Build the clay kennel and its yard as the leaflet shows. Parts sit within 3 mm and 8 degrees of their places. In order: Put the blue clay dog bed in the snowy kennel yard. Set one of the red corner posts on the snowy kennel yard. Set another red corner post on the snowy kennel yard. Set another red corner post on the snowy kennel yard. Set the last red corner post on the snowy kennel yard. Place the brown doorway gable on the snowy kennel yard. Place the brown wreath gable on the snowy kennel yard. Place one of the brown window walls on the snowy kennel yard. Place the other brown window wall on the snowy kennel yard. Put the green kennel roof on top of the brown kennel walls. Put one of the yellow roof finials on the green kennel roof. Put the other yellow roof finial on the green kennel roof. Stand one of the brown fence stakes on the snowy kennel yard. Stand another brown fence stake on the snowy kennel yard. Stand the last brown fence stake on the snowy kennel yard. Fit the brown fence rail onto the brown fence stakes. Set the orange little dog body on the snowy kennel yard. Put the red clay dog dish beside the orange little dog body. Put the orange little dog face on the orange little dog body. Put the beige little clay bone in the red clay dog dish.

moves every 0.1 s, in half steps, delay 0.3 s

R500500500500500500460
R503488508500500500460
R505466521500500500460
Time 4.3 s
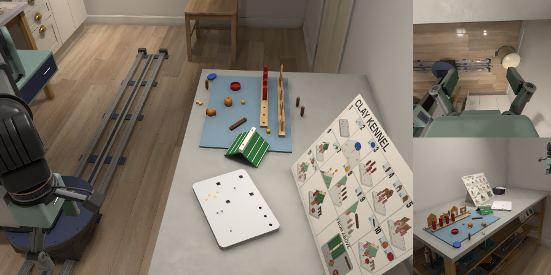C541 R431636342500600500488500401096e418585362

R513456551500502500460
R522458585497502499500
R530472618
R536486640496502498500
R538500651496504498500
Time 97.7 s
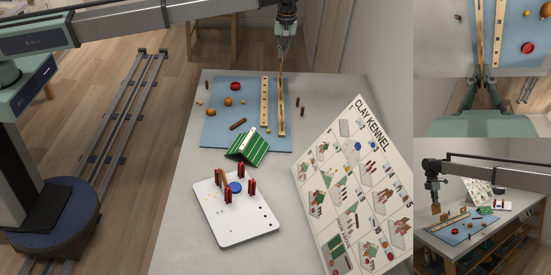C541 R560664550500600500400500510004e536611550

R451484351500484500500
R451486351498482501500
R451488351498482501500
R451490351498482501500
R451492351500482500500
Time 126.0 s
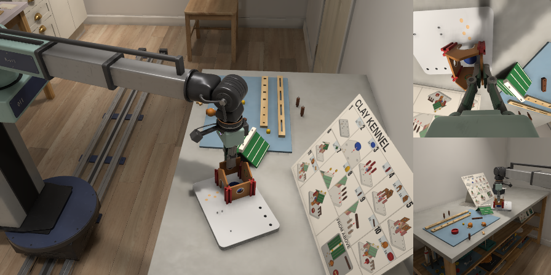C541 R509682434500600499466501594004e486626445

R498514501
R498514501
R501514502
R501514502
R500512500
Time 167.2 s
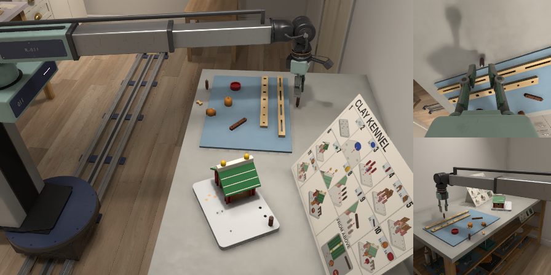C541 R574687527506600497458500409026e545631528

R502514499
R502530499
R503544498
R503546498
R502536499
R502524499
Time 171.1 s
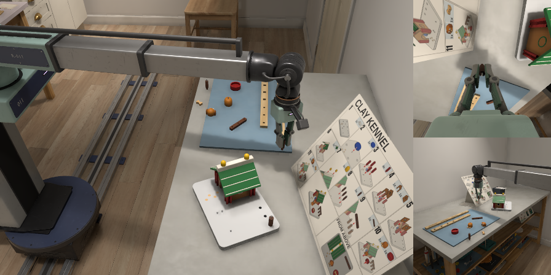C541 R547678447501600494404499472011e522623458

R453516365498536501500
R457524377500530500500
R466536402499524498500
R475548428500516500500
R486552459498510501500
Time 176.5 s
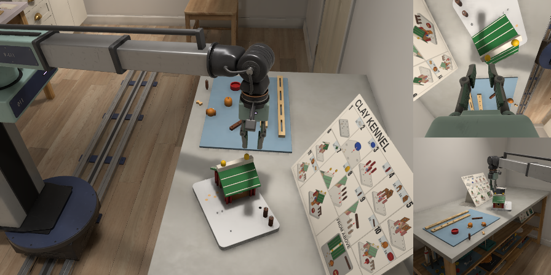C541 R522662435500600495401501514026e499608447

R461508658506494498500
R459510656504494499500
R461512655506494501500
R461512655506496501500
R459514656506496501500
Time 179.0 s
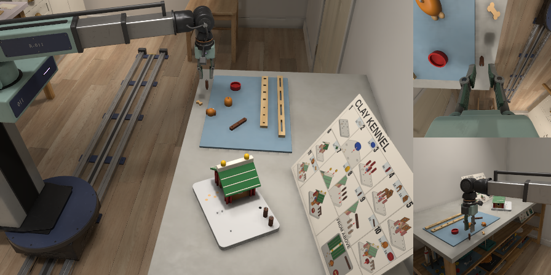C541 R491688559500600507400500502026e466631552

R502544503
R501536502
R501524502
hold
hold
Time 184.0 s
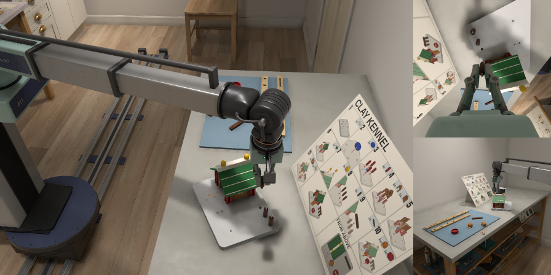C541 R528675408500600508400500500011e506618416

R498536501
R500516500
hold
R500502500
hold
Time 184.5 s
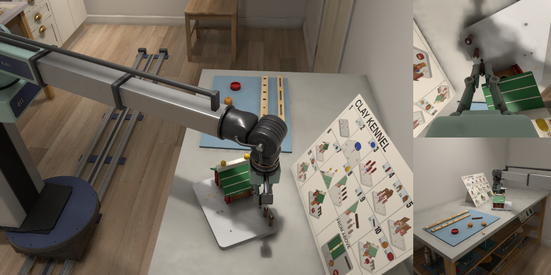C541 R528690408500600507400500500011e506633416

hold
R500502500
R500506500
R500508500
R500508500
R500506500
R500506500
R500506500
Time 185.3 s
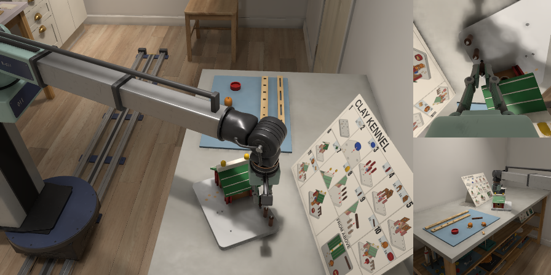C541 R528691408500600507400500500011e506634416

R500506500
R500506500
R500506500
R500506500
R500508500
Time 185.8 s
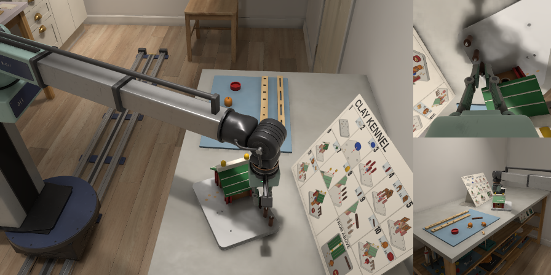C541 R528693408500600507400500500011e506636416

R500508500
R500508500
R500506500
R500504500
hold
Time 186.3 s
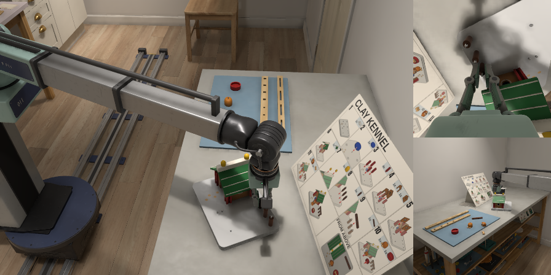C541 R528694408500600507400500500011e506637416

R500502500
hold
hold
R500502500501500502510
R500502500501500502509
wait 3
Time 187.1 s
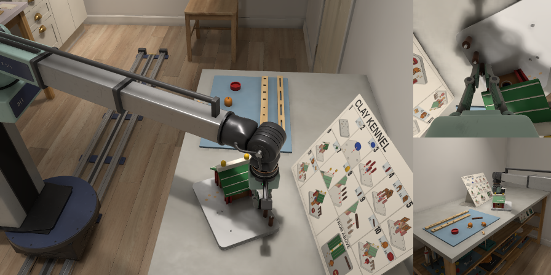C541 R528695408500600507400500500011e506638416

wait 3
R500476500
R500448500
R500414500
R499392503500500500507
R498378518500502500500
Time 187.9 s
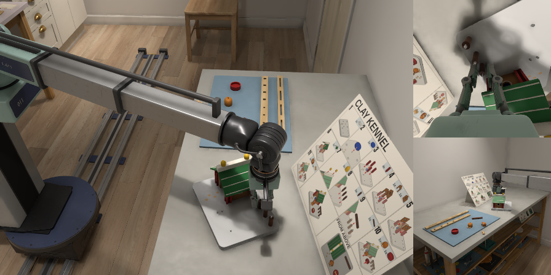C541 R528694408500600508400500500020e506637416

R496374539498506501500
R493396578498516501500
R489428612497524502500
R486464638497532502500
R484488647497536502500
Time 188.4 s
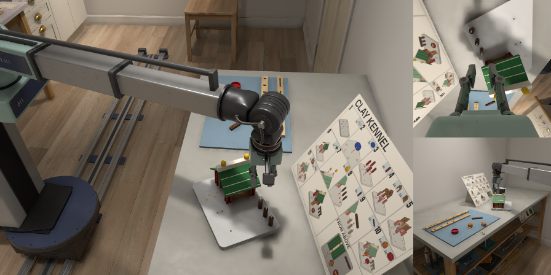C541 R528672411500600507400500501027e506617418

R484504649497540502500
R484516649497542502500
R484524649497544502500
R485530648497544502500
R485534648497544502500
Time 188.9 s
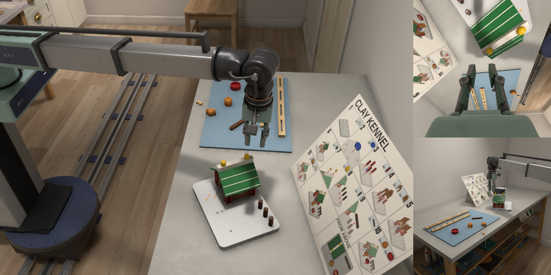C541 R525663438500600505403499523027e502610445

R486540646497542502500
R485548644496540501500
R486556638497536499500
R486566628497532499500
R488574613499526498500
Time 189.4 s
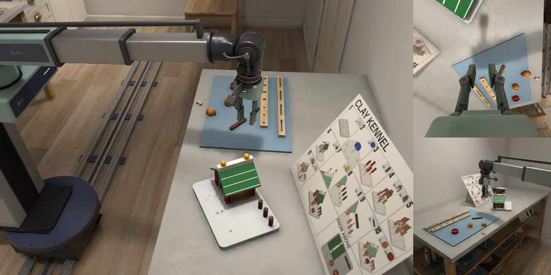C541 R522670470499600502415498553027e498615475

R490580587500520500500
R493580563500512500500
R496572537
R498560518
R499538506502502499500
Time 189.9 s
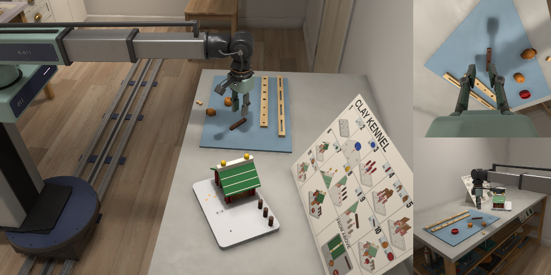C541 R519684496500600500429500571027e495628499

hold
hold
R500500500500500500500
hold
hold
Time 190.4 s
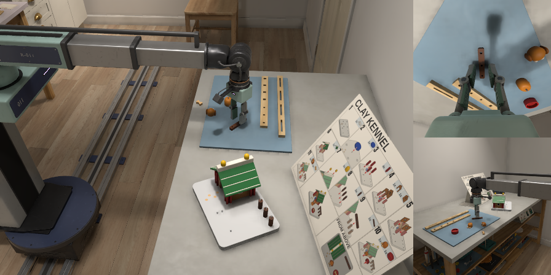C541 R519695500500600500431500573027e494638503

R501510497
R501520497
R501524497
R500520500
R500512500
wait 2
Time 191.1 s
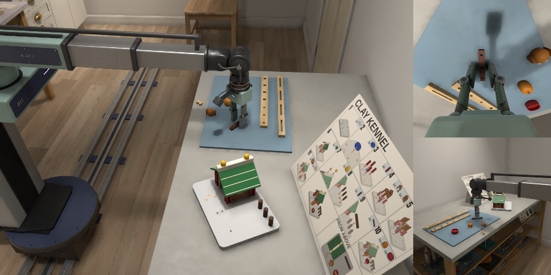C541 R519698500500600500431500573027e494640503

R500502500500500500481
hold
hold
R500500500
hold
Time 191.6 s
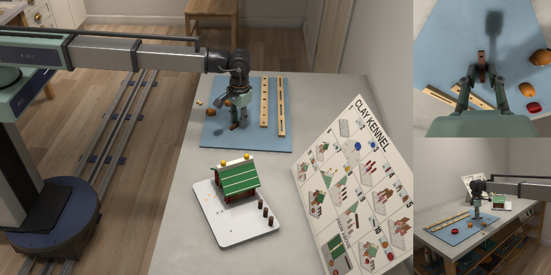C541 R519699500500600500431500573026e494641503

R500500500500500500496
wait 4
R499474498
R501448494500498500500
R502416482500496500500
R504400463500492500500
R508394434500484500500
R511396407500474500500
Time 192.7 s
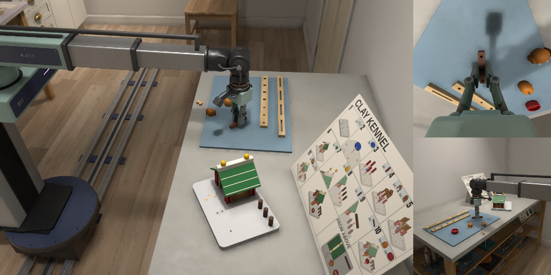C541 R519696500500600500431500573012e494638503

R516410385500464500500
R517424369500458500500
R517442362500452500500
R518454357500448500500
R517464352498444501500
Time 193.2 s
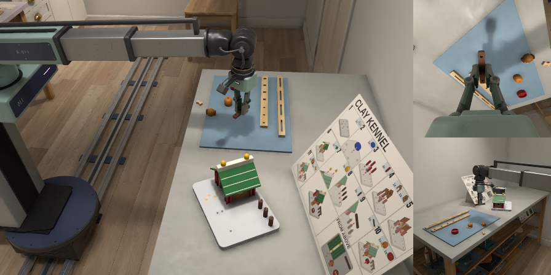C541 R521675485500600500422500562012e496620490

R518472349498442501500
R518480349500440500500
R520486348500440500500
R520494348499440498500
R520504348499442498500
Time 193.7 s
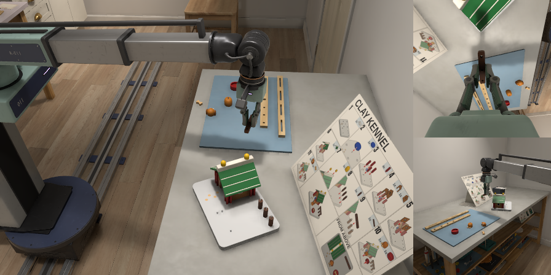C541 R524665455500600500404500529012e501611463

R518522349499448498500
R517538355500452500500
R516558375500462500500
R513574399500470500500
R508584431498480501500
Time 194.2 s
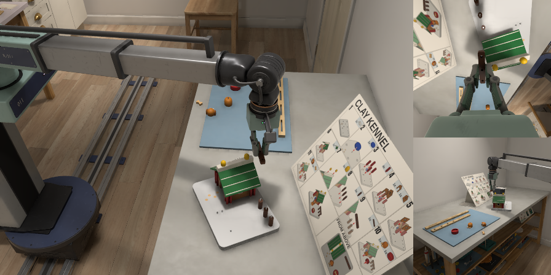C541 R528664423500600501401500486012e506610433

R505582458
R501568480
R499552491499498498500
R501532497
hold
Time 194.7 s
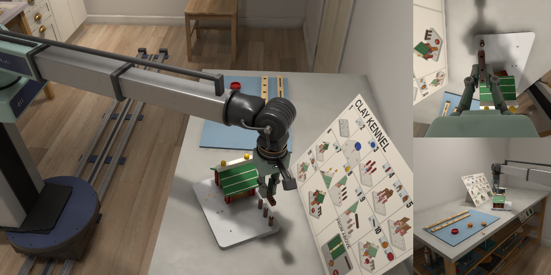C541 R531679402499600501406500466012e509623414

hold
hold
hold
R500502500
R498506501
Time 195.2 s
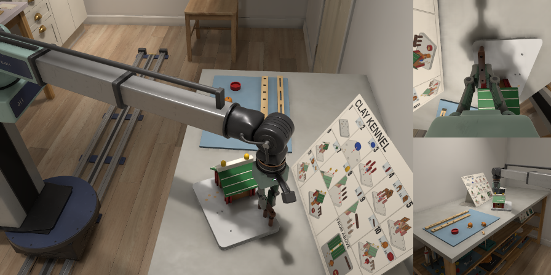C541 R531686401500600500406500465012e509630413

R498508501
R500508500
R500506500
R500506500
R500506500
R500506500
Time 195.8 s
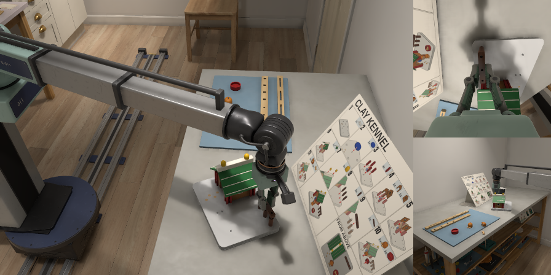C541 R531687401500600500406500465012e509631414

R500506500
R500508500
R500508500
hold
R500504500
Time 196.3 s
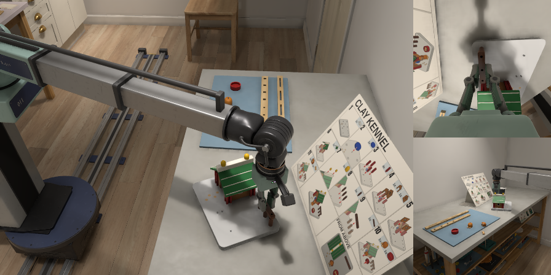C541 R531689401500600500406500465012e509632414

R500504500
hold
hold
hold
R500500500500500500510
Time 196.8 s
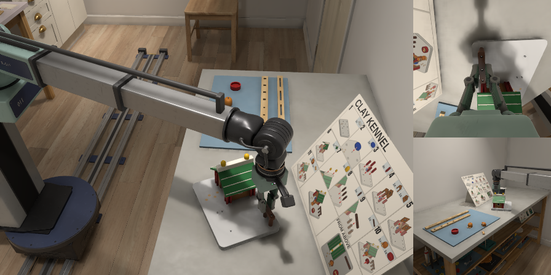C541 R531690401500600500406500465012e509633414

R500500500500500500509
hold
hold
hold
hold
hold
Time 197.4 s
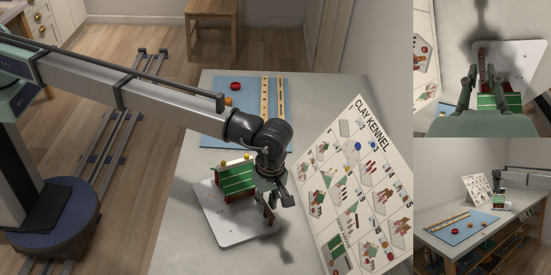C541 R531690401500600500406500465022e509633414

hold
R500476500
R500448500500500500522
R499412506
R498394518
R493394553500502500500
R486406590498504501500
R480430623
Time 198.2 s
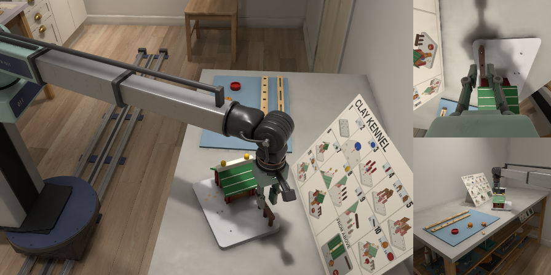C541 R531683401500600500406500465022e509627414

R478450641498506501500
R477470650498506501500
R476480652498508501500
R477490654498508501500
R477498654498508501500
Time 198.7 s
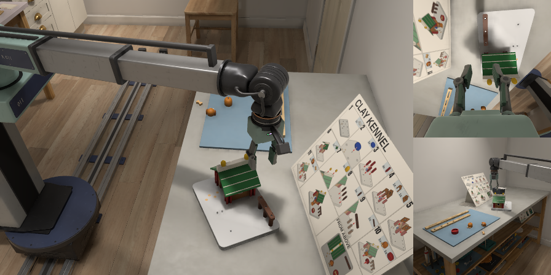C541 R528664420500600499406500467044e506610431

R477504654497508499500
R477506654497506499500
R476510652497506499500
R476512652497508499500
R476516652497508499500
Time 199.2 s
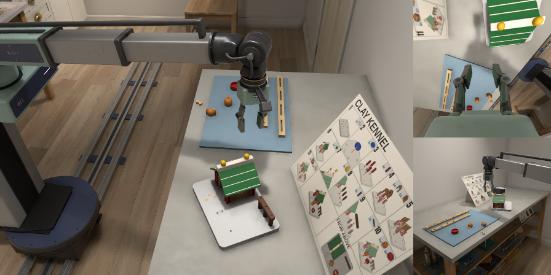C541 R523662453499600497404499473044e500608462

R476518652499508498500
R478522651499508498500
R478528651
R478536648499506498500
R477544647499506498500
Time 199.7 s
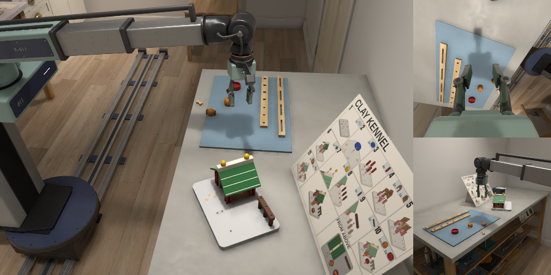C541 R518665485500600495403499478044e494611493

R477552637499506498500
R481560625
R485570598500504500500
R489574573
R493570543
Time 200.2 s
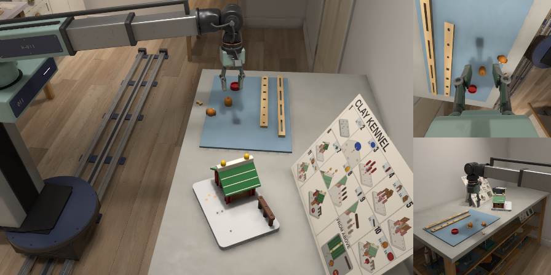C541 R514673517501600493402500483044e488618522

R496560522
R498538508
hold
R500504500
hold
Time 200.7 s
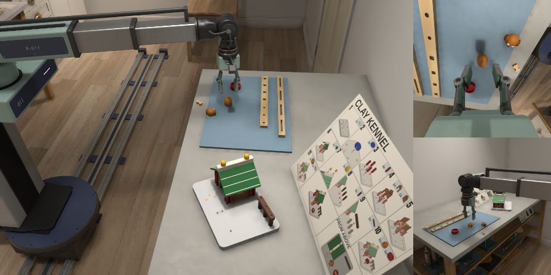C541 R511687532501600493401500484044e486631535

hold
R501516497
R501532497
R502546496
R501548497
R501536497
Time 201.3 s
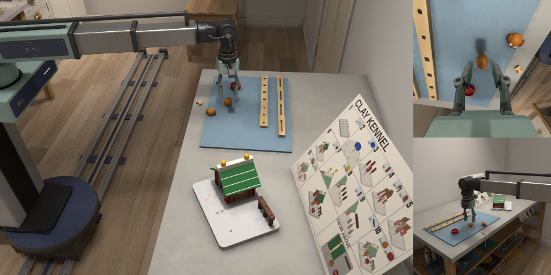C541 R511691532501600493401500484044e486633535

R499524498
hold
hold
hold
R500500500500500500480
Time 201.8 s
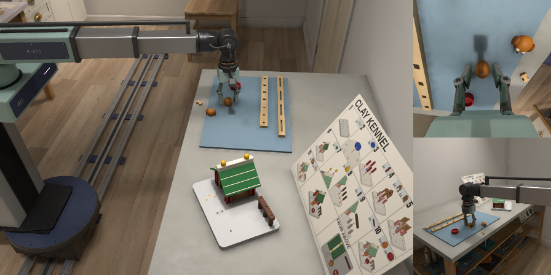C541 R511699531501600493401500484044e486641534

hold
hold
hold
hold
R500500500500500500494
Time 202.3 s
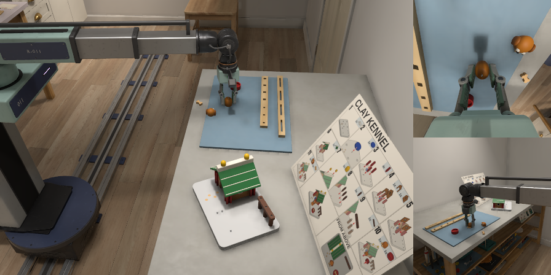C541 R511699531501600493401500484029e486641534

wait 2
R501474494500498500500
R499448484500496500500
R497424456500488500500
R494418424501478502500
R491420392502466503500
R490426369502456503500
R488436355502446503500
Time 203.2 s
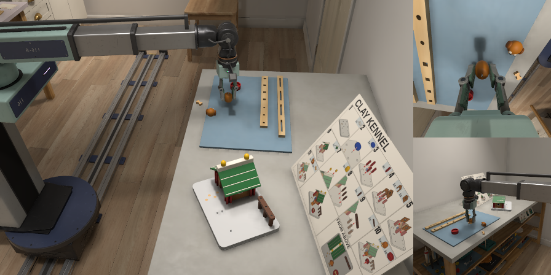C541 R511690527501600493402500480029e486635532

R486442349502440503500
R487450347502436503500
R487454347503434501500
R487458344503430501500
R487462344503428501500
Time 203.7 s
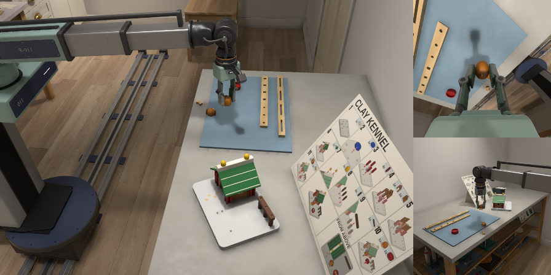C541 R509676499501600496415498447029e484622507

R486466342502426499500
R486468342502424499500
R486470342501426497500
R488472341501426497500
R488476341499428496500
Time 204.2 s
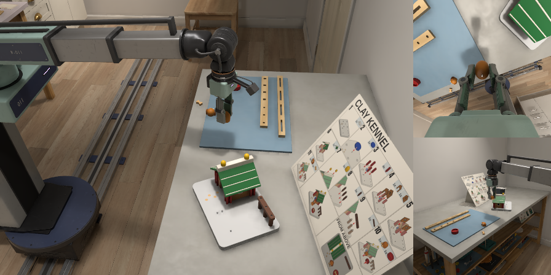C541 R506667466502600499453500412029e481614477

R488482341498430497500
R488490341498436497500
R486502342498440497500
R487530354498448497500
R489562374498458497500
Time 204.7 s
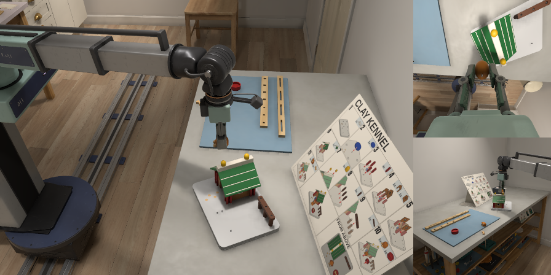C541 R503662432504600501504501400029e478609445

R494598417499474498500
R496618459
R498618487
R499604498
R498582501
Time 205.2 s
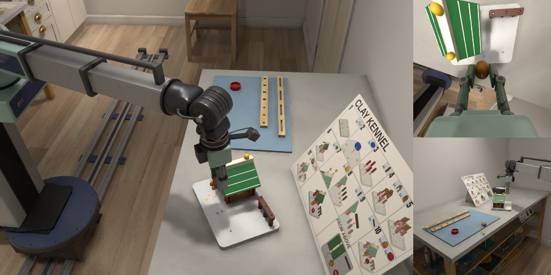C541 R501673405506600502535500406029e477616419

R498560501
R501534502
R500516500
hold
hold
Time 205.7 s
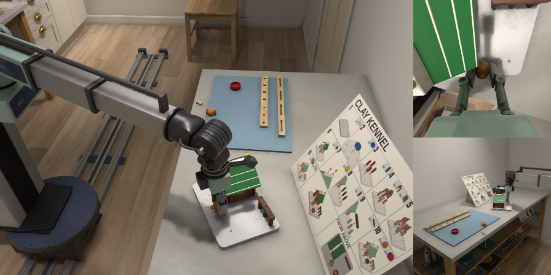C541 R500692405506600502535500406029e476634417

R500500500
hold
R500502500
R500506500
R500508500
R500508500
R500506500
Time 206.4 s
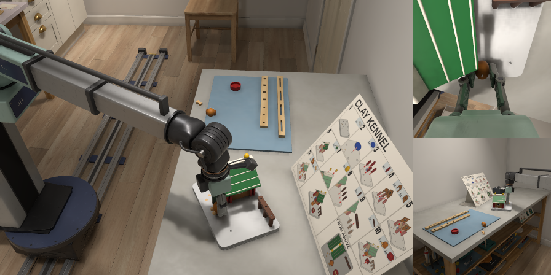C541 R500694405506600502535500406029e476636417

R500506500
R500506500
R500506500
R500506500
hold
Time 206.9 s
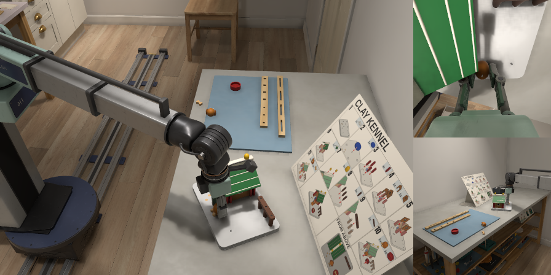C541 R500695405506600502535500406029e476638417

R500504500
R500504500
R500506500
hold
hold
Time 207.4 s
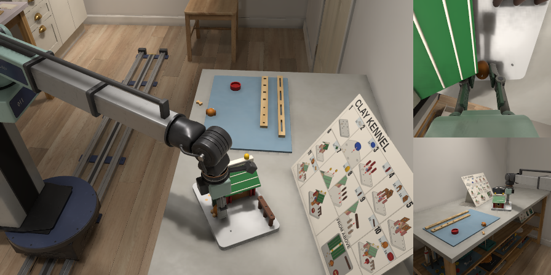C541 R500696405506600502535500406029e476639417

R500502500
hold
hold
R500502500500500500510
R500502500500500500509
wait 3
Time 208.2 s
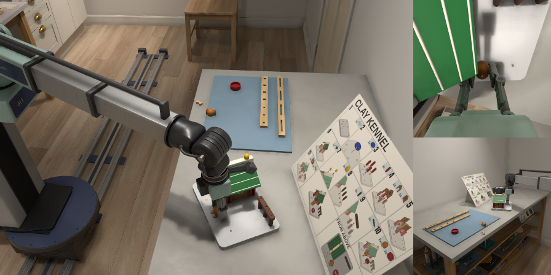C541 R500697405506600502535500406029e476640417

hold
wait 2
R500474500
R502444499
R500408500
R501384502500500500518
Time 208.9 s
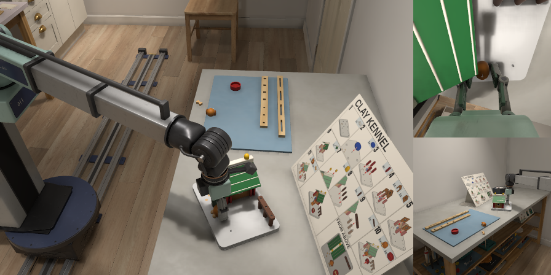C541 R500697405506600502535500406038e476640417

R501366504
R503358515
R507384556
R512422603
R516462640501500502500
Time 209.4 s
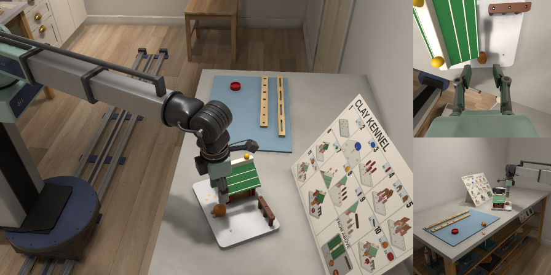C541 R501675405506600502535500406054e476623417

R519484655
R518500657
R519506659499502503500
R519512659
R518516657501502504500
